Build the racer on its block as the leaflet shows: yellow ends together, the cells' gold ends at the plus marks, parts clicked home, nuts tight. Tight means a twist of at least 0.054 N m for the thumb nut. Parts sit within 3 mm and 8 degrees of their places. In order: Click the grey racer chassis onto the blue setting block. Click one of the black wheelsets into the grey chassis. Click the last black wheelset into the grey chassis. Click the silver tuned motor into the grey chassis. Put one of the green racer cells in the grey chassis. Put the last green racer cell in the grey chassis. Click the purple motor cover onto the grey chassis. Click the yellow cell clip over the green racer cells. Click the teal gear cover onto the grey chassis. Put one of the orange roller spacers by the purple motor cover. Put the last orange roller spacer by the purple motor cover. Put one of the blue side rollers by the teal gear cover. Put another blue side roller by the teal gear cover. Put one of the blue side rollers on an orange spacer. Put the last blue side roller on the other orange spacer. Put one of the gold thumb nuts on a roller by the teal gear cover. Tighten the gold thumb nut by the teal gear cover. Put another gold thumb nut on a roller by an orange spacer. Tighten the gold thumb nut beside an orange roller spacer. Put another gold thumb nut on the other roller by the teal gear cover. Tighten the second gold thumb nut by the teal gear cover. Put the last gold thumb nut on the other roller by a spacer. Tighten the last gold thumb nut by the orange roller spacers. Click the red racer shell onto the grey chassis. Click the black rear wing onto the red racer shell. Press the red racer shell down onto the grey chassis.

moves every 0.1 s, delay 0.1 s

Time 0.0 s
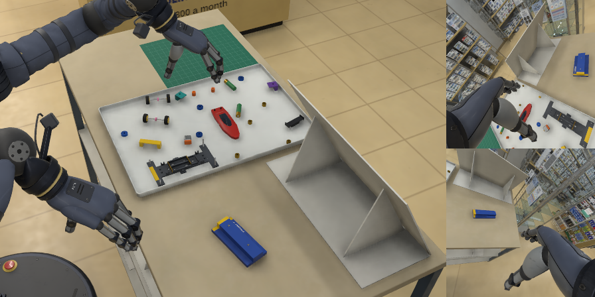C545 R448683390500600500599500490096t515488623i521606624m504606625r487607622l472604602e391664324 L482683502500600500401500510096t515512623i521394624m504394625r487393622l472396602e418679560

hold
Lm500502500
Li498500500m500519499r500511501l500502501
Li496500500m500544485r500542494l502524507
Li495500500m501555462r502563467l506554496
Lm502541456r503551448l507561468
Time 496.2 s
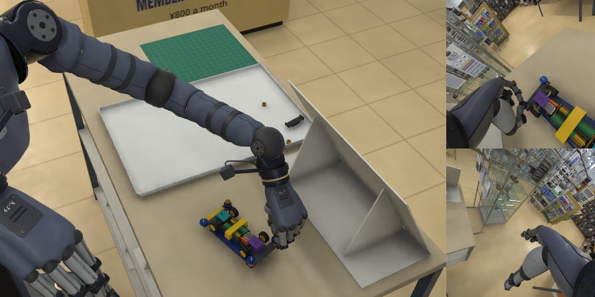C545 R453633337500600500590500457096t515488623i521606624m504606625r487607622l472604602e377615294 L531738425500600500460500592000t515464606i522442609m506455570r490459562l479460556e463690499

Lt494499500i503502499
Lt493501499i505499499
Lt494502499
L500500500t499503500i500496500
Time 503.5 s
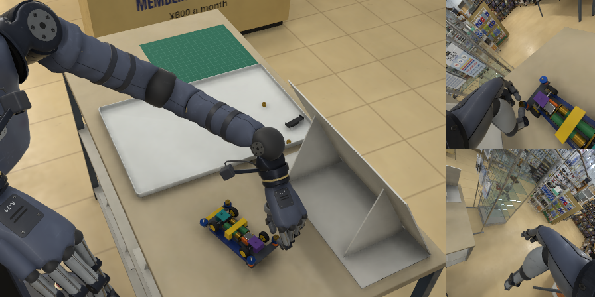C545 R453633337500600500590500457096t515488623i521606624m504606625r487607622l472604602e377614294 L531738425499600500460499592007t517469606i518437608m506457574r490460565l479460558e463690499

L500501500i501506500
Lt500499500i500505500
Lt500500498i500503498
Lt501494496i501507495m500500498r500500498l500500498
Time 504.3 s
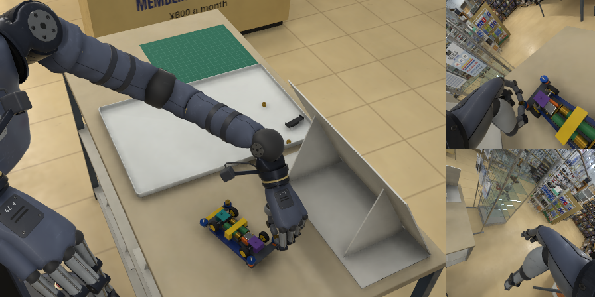C545 R453633337500600500590500457096t515488623i521606624m504606625r487607622l472604602e377615294 L531739425500600499459501591001t517465605i521442608m506456571r490460563l479461557e463690499

L501500501500501500500t503486493i502514491m500500497r500500497l500500498
L500500500500505500500t503486492i502515490m500500497r500500497l500500498
L500500500500509500500m500500497l500500498
L500500500500515500500m500500497r500499497l500499498
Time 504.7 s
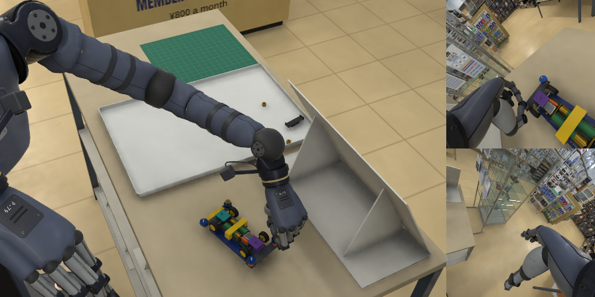C545 R453633337500600500590500457096t515488623i521606624m504606625r487607622l472604602e377615294 L531739425500600499464501593001t517465606i519442608m506456567r490460560l479460554e463690498

L501500500500520500500
L501500500500518500500m500499498l500499498
L500500500500514500500m500499498r499499499
L500500500500508500500
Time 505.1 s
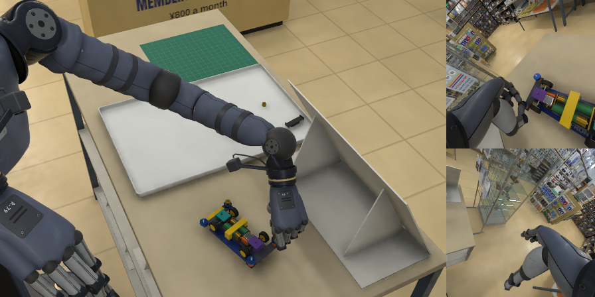C545 R453633337500600500590500457096t515488623i521606624m504606625r487607622l472604602e377615294 L531739425500600499488501599001t519465606i518443608m506456564r490459557l478459552e467688494

hold
Lr500499499l500499499
hold
Lt500489495i502512493
Lt500496498i501505498l500501500
Lt500501500i500499500r500501501l500501501
Lt500502500i500498500
Lt500504501i500496500
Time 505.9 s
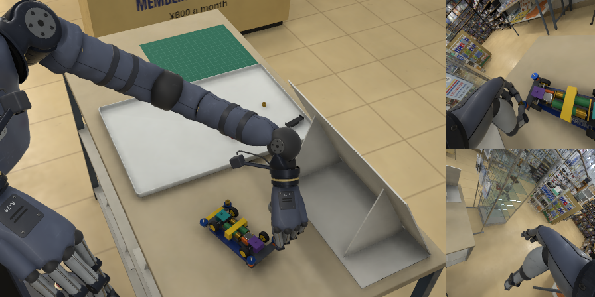C545 R453633337500600500590500457096t515488623i521606624m504606625r487607622l472604602e377615294 L531739425500600499493501600002t519466606i518442608m506455563r490459557l478459551e467687494

hold
Lt500502500i500497500m500500501
Lt499500500m500501505r500501504l501502502
Lm500500506l501502503
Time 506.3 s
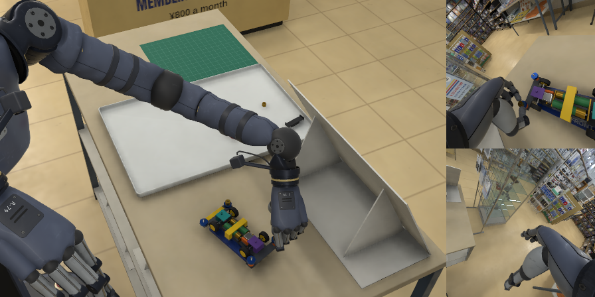C545 R453633337500600500590500457096t515488623i521606624m504606625r487607622l472604602e377615294 L531739425500600499493501600007t519469606i518438608m506455563r490459557l478459552e467687494

Lm500500506l501501505
Lt499500500m500500506r500500505l501500504
Lm500501505l500500503
Lr500499503
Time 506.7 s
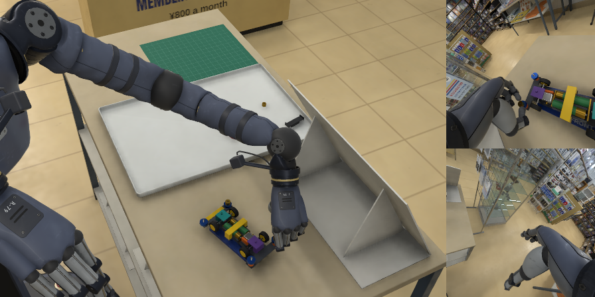C545 R453633337500600500590500457096t515488623i521606624m504606625r487607622l472604602e377615294 L531739425500600499493501600007t518469606i518437608m506456572r490460563l479461557e467687494

Lr500500502l500500502
L500499500500495500500
L500499500500488500500
L500500501500479500500
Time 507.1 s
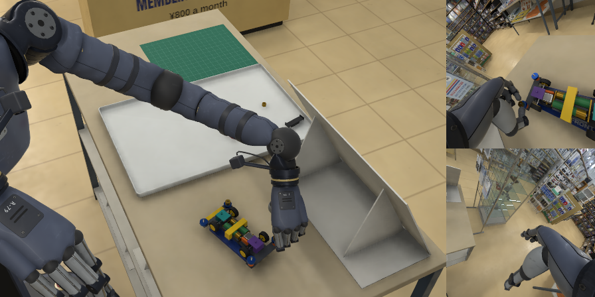C545 R453633337500600500590500457096t515488623i521606624m504606625r487607622l472604602e377615294 L531739425500600499488501599007t518469606i518437608m506457574r490460566l479461559e466688495

L499501502500472500500
L499500501500469500500
L499500501500469500500
L500500500500475500500
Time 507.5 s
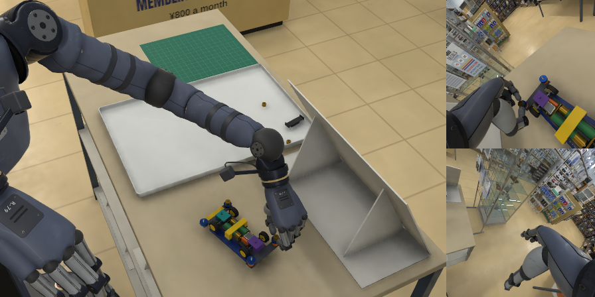C545 R453633337500600500590500457096t515488623i521606624m504606625r487607622l472604602e377615294 L531739426500600500449500586007t518469606i518437608m506457574r490460566l479461559e461691501

L500500500500482500500t500497500i500504499
L500500500500490500500t500495500i500506500
L500500500500496500500
Lt500502500i501505500
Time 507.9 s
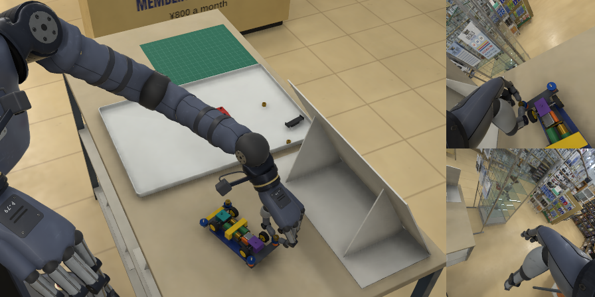C545 R453633337500600500590500457096t515488623i521606624m504606625r487607622l472604602e377615294 L531739426500600499431500572002t518466607i518441608m506457574r490460566l479461559e459693501

Lt500500498i500503498
Lt501493496i502508495m500500498r500499498l500500498
Lt501486493i502512492m500500497r500500497
Lt502485493i503513492m500500497l501500497
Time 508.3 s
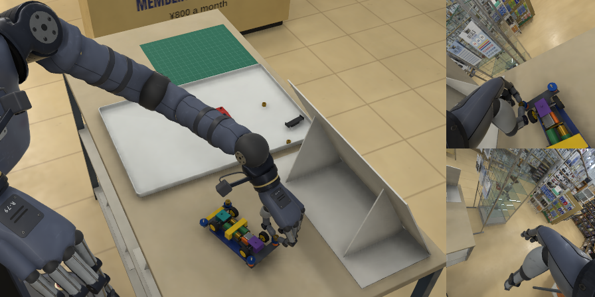C545 R453633337500600500590500457096t515488623i521606624m504606625r487607622l472604602e377615294 L531739426500600500430500572001t518466606i519443608m506457573r490460565l478461558e459693501

Lt502485492i503514491m500500497r500500497
L499500500m500500497r500500497l501499498
L499500500500501500500m500500497r500500497l501499498
L500500500500506500500i503515491m500500497r500500497l500500498
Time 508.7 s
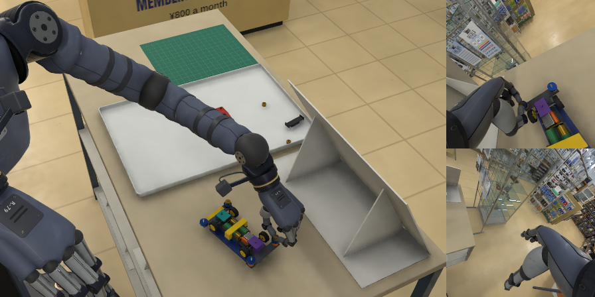C545 R453633337500600500590500457096t515488623i521606624m504606625r487607622l472604602e377615294 L531739426500600499431501572000t517465606i518443608m507457569r490460561l479460555e459693501

L500500500500512500500m500500497l500500498
L499500499501521500500m500500497r500499497l500500498
L499500499501528500500
L499501499500531500500m500499498l500499498
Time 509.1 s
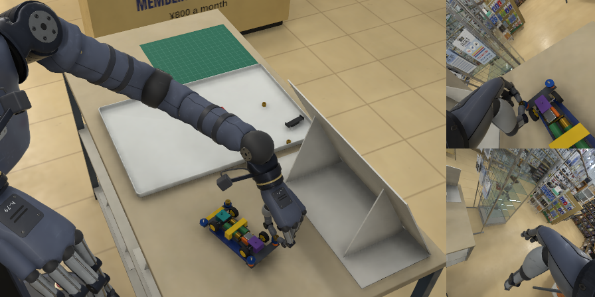C545 R453633337500600500590500457096t515488623i521606624m504606625r487607622l472604602e377615294 L531739426500600500449500586000t519465606i519443608m507457565r490459558l479460553e463690500

L498501499500531500500t500486492r499499499
L497501499500526500500
L497501499500519501500
L497500499500511501500t499487493i503516489m500499499r500499499l500499500
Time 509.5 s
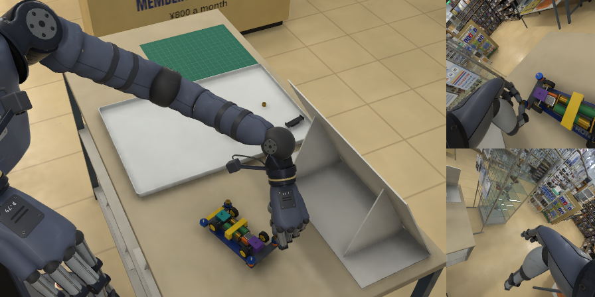C545 R453633337500600500590500457096t515488623i521606624m504606625r487607622l472604602e377615294 L532739425501600499486501599000t520464606i519442609m507456563r490458557l478459551e468687495

hold
hold
L499499500500500500500
hold
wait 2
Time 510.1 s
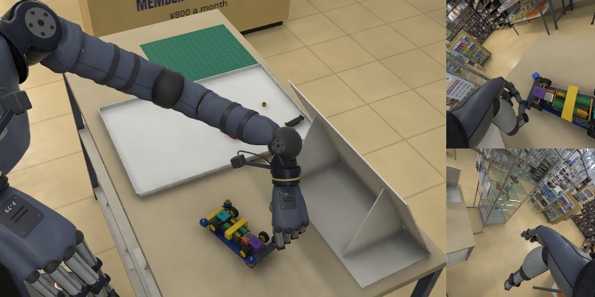C545 R453633337500600500590500457096t515488623i521606624m504606625r487607622l472604602e377615294 L531739425500600499492501600001t519465606i518442609m507455563r490458556l478458551e468686494

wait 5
Lt499493497i501509495
Lt500501500i500501500
L500500500t500502500i500499500
Lt500503500i500497500
Lt500504501i500496499
hold
Lt500501500i500497500m500501503r500501502l500501502
